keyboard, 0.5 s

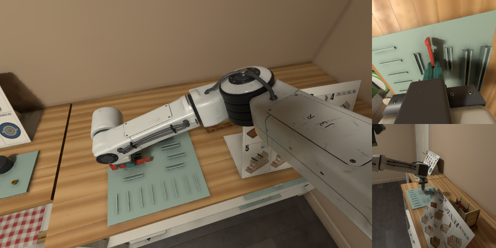R -202 566 266, 0 100 0, -26 0 96, 5. Base. Camera 611, 0 79 62, 100 0 0

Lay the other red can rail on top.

> d83 r68 w49 q1 x5
